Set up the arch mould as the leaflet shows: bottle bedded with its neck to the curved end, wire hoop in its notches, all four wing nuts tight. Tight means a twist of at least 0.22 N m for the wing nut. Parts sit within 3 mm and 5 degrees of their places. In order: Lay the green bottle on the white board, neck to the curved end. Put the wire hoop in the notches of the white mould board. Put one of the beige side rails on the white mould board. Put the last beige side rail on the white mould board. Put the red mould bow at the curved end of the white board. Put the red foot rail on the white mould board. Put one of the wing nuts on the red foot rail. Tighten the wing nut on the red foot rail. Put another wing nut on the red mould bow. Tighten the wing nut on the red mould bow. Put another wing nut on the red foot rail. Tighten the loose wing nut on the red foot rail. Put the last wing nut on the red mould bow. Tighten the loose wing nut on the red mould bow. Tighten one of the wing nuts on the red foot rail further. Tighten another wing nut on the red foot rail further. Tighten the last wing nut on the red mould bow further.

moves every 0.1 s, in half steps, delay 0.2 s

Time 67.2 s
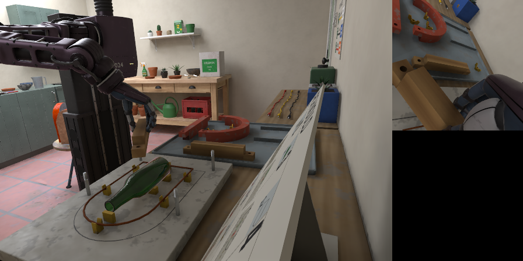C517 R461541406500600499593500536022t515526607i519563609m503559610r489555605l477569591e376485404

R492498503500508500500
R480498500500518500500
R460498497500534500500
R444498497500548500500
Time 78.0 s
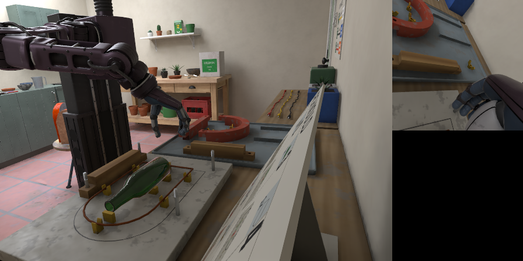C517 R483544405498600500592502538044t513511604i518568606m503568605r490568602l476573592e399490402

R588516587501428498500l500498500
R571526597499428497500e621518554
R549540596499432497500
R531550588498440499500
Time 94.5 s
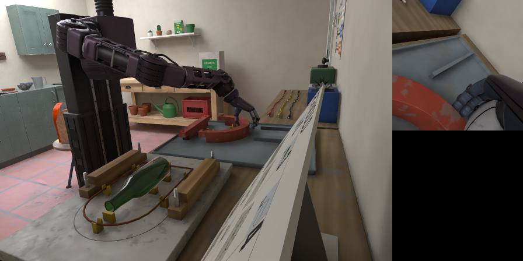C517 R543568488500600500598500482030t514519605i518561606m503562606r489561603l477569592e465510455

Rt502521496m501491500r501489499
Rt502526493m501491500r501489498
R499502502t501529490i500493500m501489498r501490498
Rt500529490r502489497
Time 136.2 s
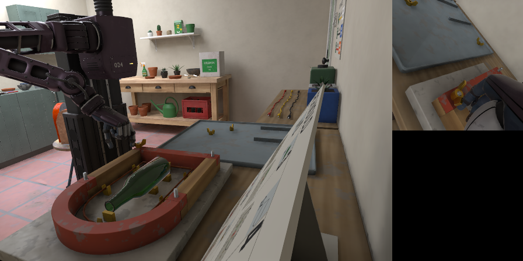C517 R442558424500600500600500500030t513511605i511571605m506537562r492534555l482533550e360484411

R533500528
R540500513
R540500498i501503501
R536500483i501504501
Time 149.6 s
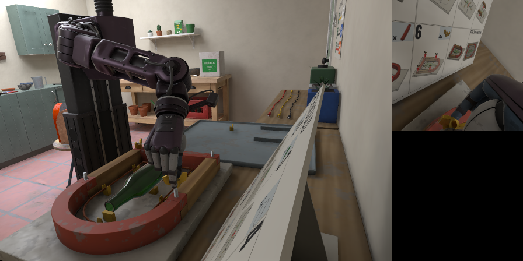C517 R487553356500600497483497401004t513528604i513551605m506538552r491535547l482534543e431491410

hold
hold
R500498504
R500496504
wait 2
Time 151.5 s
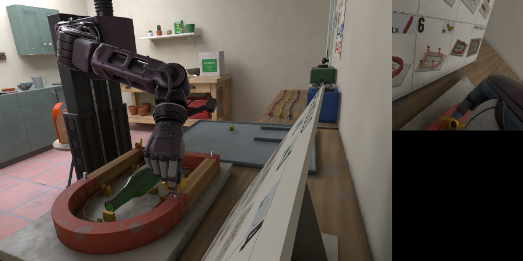C517 R486556357501600499484499401004t513528604i513551605m506538552r492535547l482535543e431493410

R501508503
hold
hold
hold
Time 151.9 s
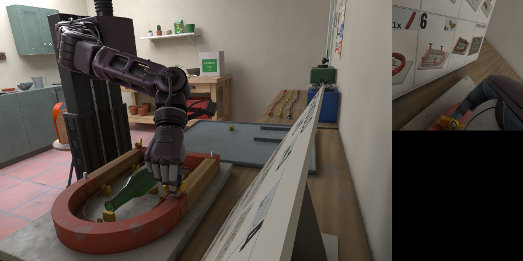C517 R486558357501600499484499401004t513528604i513551605m506538552r492536547l482535543e431494411

R500500504502500501500t500507498i501494498
R501498507t500501500i500500501
R500498509t500498500i500502500
R501496512t500495500i500503500
R501496512t500488500i500509499m500500502r500500501l500500501
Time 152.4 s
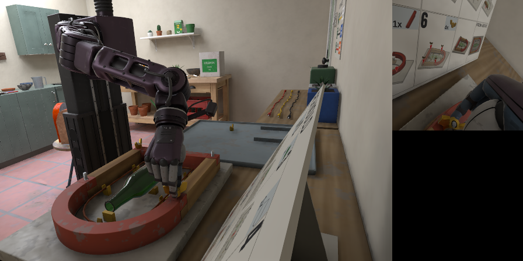C517 R487558357500600499484499401005t513528604i513554606m506538552r492536547l482535543e431494411

R501496512t500485500i500515499m500499505r500500503l500498504
R500496511502500501500i501515499r500499503l500499504
R500496509i500507500m500500505r500498505
R500496509i500500501m500500505r500499503l501499502
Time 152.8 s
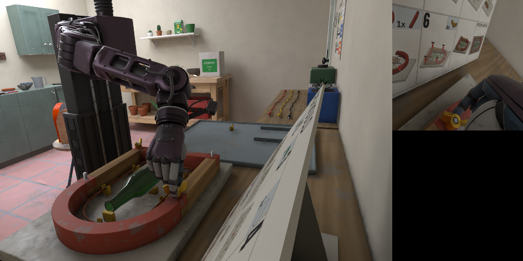C517 R487558358500600499484499401019t513518604i513563605m506537554r492536548l482534544e431494410

R500496509r500500503l501499503
R494496508i500497500m499500503r500500502
R488496508
R478498514r500500501l500500501
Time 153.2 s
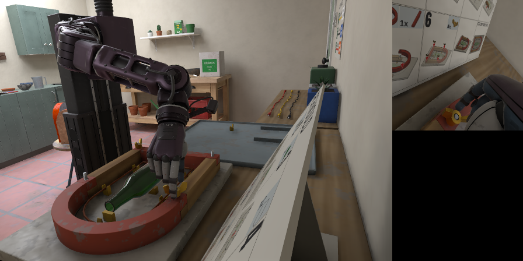C517 R487557360500600500484500401029t513511604i513569606m506537561r492535553l482533548e430493410

R475498526r500500501e465486485
R485498535e477486488
R497498540e492484494
R513500539r500499501e510488502
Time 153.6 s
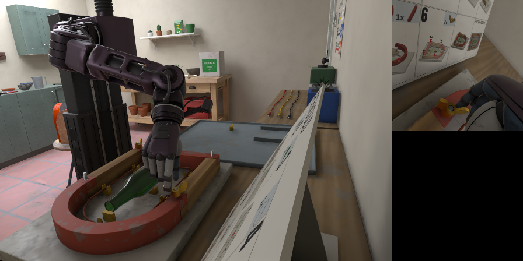C517 R484557362500600500484500401029t513511604i513570605m505537562r492534554l482532550e426492408

R527498534i500495500e525486509
R536498518i500495500e539490515
R540496505i500494500e544496520
R536498488e543504521
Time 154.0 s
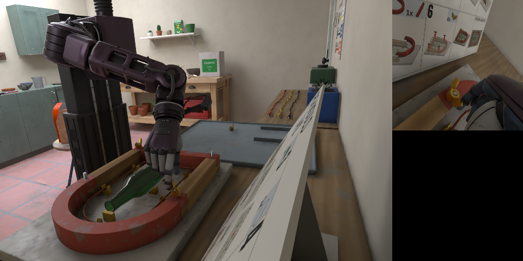C517 R485557368500600500484500401030t513511604i512571605m505537562r492534556l482532550e426489408

R529498478
R515500467i501499500
R501498463i501501501
R485500465i501502501
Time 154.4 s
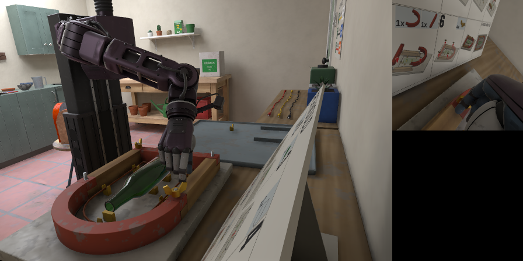C517 R491557367500600500483500401027t513511604i512564605m505537562r492533556l482532550e434490412

R473500473i501504501
R463500486i501505500
R461498498i500505500
R463498514i499505499
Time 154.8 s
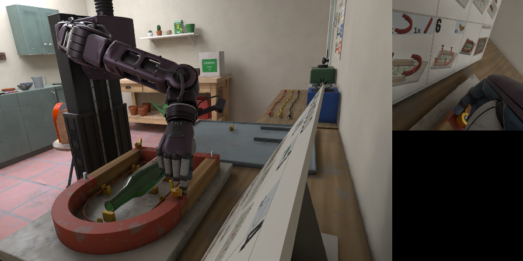C517 R490557361500600500484500401026t513511604i514563606m505537562r492533556l482532550e435491412

R468498527
R479498537i498502499
R495496541i498499500
R511498540i498496500
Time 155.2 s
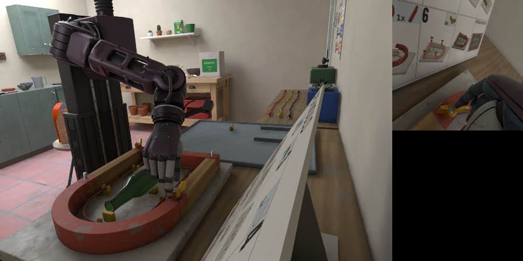C517 R484558362500600500484500401030t513511604i514571605m505537562r492533556l482532550e427489408

R524498535i499494500
R534498522i500493500
R538498508i501492500
R538500493i501493500
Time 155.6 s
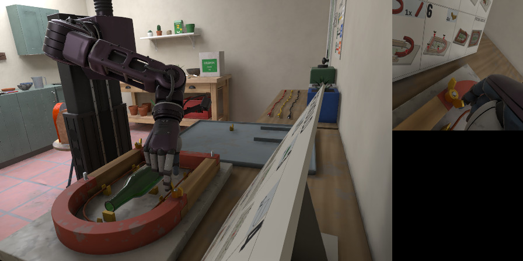C517 R485557369500600500483500401031t513511604i511572605m505537562r492533556l482532550e428489408

R534500482i502493500
R523498473i502493501
R507500464
R488500464i501500501
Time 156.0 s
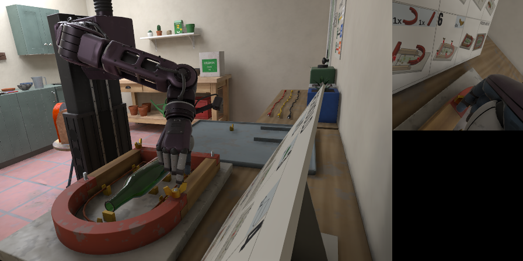C517 R491557367500600501483501401028t513511604i511566605m505537562r492533556l482532550e434490411

R474500469i501503500e490496493
R464498482i500505500
R460498495i500506500
R459498513i499506500
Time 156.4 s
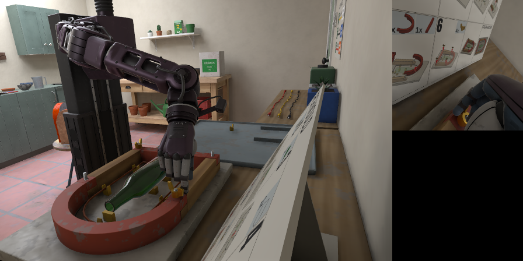C517 R491558361500600500484500401025t513511604i514561606m505537562r492533556l482532550e436492413

R464498526i499504500
R477496536i498503500
R492498542
R510498542i498497499
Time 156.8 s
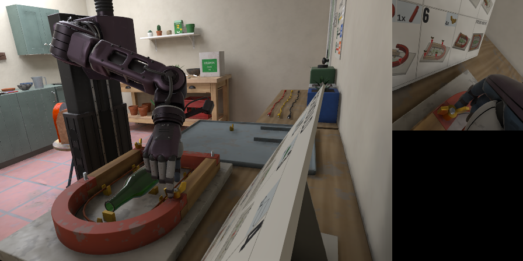C517 R484558361500600500484500401029t513511604i514570606m505537562r492533556l482532550e428489408

R522498534i499495499
R534498522i500493500
R537498510
R537498497i501493500
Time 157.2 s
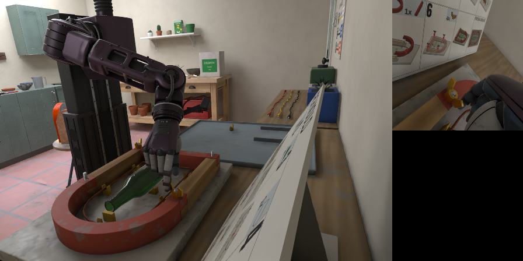C517 R484558368500600500484500401031t513511604i511572605m505537562r492533556l482532550e426488408

R533500484
R523500473i502493500
R513500466
R492500464i501500501
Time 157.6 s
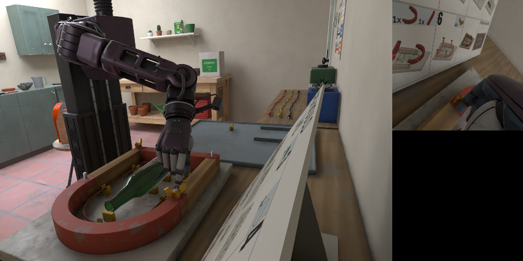C517 R490558367500600500483500401028t513511604i511567605m505537562r492533556l482532550e433490411

R477500468i501502501
R465498480i501504501
R459498493i500506500
R460498511i499506500e454480475
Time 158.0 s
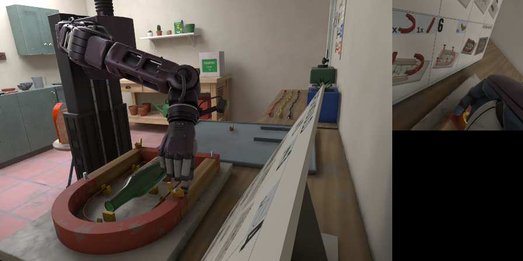C517 R491558361500600501484500401025t513511604i513561605m505537562r492533556l482532550e436492413

R464498526i499505500
R476498529i498503500
R491498525
R500498515i498497499
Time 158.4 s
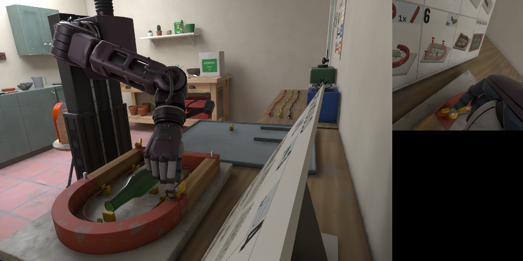C517 R484558361500600500484500401029t513511604i514570606m505537562r492533556l482532550e428489408

Ri498495499
Ri499493500
Ri499492500
Ri500491500
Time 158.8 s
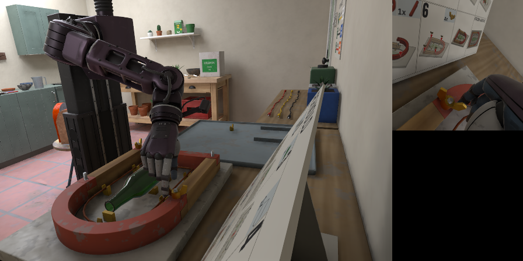C517 R483558364500600500484500401031t513511604i512574605m505537562r492533556l482532550e426488407

Ri500490500
Ri500490500
Ri500490500
hold
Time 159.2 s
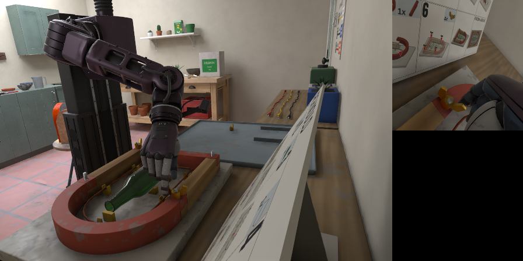C517 R483558364500600500484500401030t513511604i512571605m505537562r492533556l482532550e426488407

Ri501491499
Ri501491499
R499494506t500505501i501498500
R500486504t500505500i501501500
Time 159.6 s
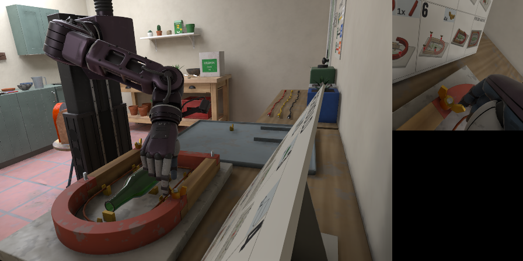C517 R483558364500600500484500401029t513511604i512569605m505537562r492533556l482532550e426488407

R502474505500498500500i500501500
R502460510500494500500t500504500
R509456528500486500500t500502500i500496500
R520460557500476500500t500509498i501488499m501500499r500501498l500501499e484460493
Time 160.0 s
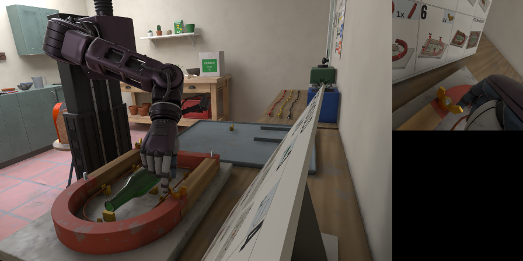C517 R483555364500600500484500401025t513516604i512571605m505537562r492533556l482532550e425486407

R534470592500466500500t500510498i501487499m501500497r500500498l500501498e494458495
R542482622500458500500t499500500i500497500m500500501r500500501l500500501
R548492638500452500500t500498501i500498500r500500501e511480505
R549500645500448500500t501511497i501486497m500499500r500500499l501500500e525490509
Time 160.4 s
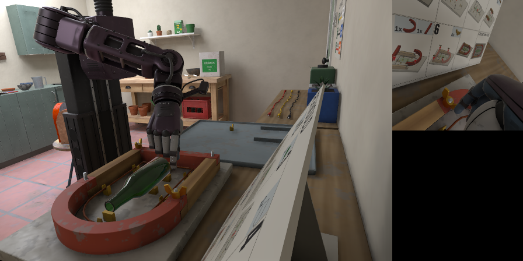C517 R487549373500600500498500400013t513523603i513561605m505537561r492534554l482533549e423481406

R551504645502446501500t500501500i500497500m500499500r499500500l501500500e536494514
R550508647502448501500t500495501i500502501r500500501e542500519
R550508647502448501500i499507502m500500501r500500501l500500501e547504521
R550508647500448500500t500494501e557504530
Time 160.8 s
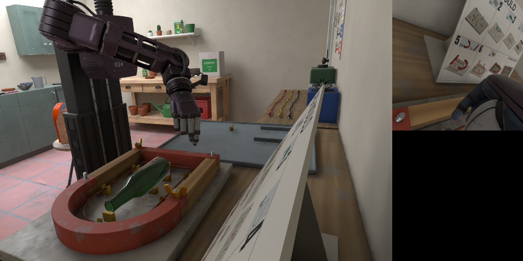C517 R496548400500600500531500405003t513529602i514552603m505536561r492534554l482533549e427478407

R553506646501448498500e561504534
R550514647501446498500e564512539
R551510645503446499500e566510545
R551514645500448500500e570510553
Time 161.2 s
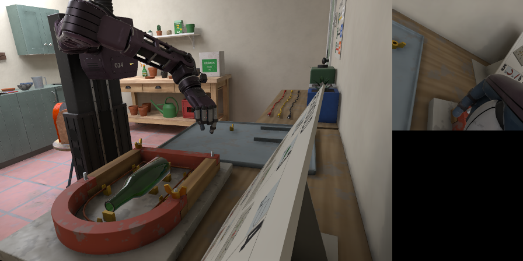C517 R505550427500600499561500421016t513519604i513559605m505536562r492534556l482533550e438479413

R551514645500448500500
R551514645500448500500
R549516645501448498500
R550518643501448498500
